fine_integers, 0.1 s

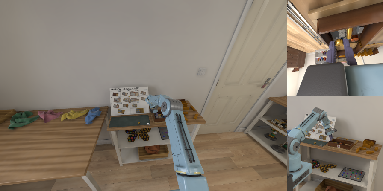R 726 -27 880, 1 -36 -93, 100 1 1, 20. Base. Camera 29 176 1535, 85 -8 -52, -10 -100 0
72576,-2698,87974,20094,20236,-3705,1952,0,0,0

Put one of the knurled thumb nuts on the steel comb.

72222,-3227,85858,19896,20053,-4066,1111,-2,4,0
